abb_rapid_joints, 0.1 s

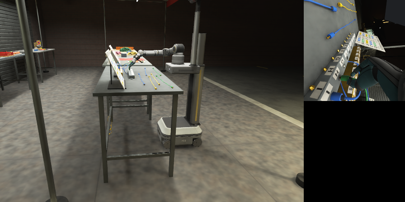R joints 79 102 89 93 -66 42 -90, 579 -102 893, 61 -2 -79, 23 96 15, 3, tips 13 29 104, 13 51 105, 5 38 53. Torso joints 577. Base. Camera 682 2098 1203, -15 -94 -31, -99 15 2
MoveAbsJ [79.2,102.1,88.9,92.7,-65.7,42.0,-89.7], vmax, fine, tool0;
g_MoveTo 2.9;
Set_thumb [12.6,28.8,104.0];
Set_index [13.5,50.7,104.7];
Set_middle [5.2,37.8,52.8];
Set_torso [576.6];
Set_base [0.0,0.0,0.0];

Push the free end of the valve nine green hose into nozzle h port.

MoveAbsJ [78.9,102.2,89.1,92.1,-65.6,42.1,-90.0], vmax, fine, tool0;
g_MoveTo 0.0;
Set_thumb [12.6,30.8,105.0];
Set_index [13.5,47.7,105.7];
Set_middle [5.2,36.8,62.8];
Set_base [0.0,0.1,0.0];
